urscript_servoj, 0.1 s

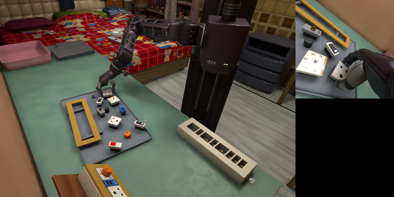R joints 95 116 -116 125 37 -65 84, 271 -504 37, 1 0 -100, 53 -85 0, 41, tips 13 12 104, 20 65 105, 5 65 105, -8 34 54, -18 33 49. Torso joints 586. Base. Camera 976 -115 568, -79 -20 -58, -27 96 4
servoj([1.6637, 2.0262, -2.0279, 2.1883, 0.6382, -1.1334, 1.4624])
rq_move(126)
set_thumb([0.013, 0.012, 0.104])
set_index([0.020, 0.065, 0.105])
set_middle([0.005, 0.065, 0.105])
set_ring([-0.008, 0.034, 0.054])
set_little([-0.018, 0.033, 0.049])
set_torso([0.586])
set_base([0.000, 0.000, 0.0000])

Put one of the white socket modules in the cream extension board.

rq_move(174)
set_thumb([0.014, 0.028, 0.102])
set_index([0.019, 0.056, 0.104])
set_middle([0.005, 0.057, 0.103])
set_ring([-0.008, 0.034, 0.052])
set_little([-0.017, 0.033, 0.048])
set_base([0.000, 0.000, -0.0001])
